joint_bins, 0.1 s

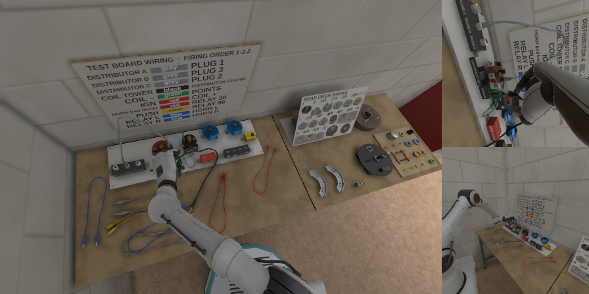R joints -48 44 86 -107 50 62, 703 435 146, 53 -46 -71, 79 58 22, 0, tips 23 52 154, 26 80 157, 9 64 89, -15 61 80, -31 60 73. Torso joints 539. Base. Camera 360 365 989, 43 -14 -89, -9 -99 11

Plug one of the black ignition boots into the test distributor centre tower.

127 132 122 118 128 114 0 128 128 128 128 128 128 128 128 128 128 128 128 128 128 128 128 128 128 128
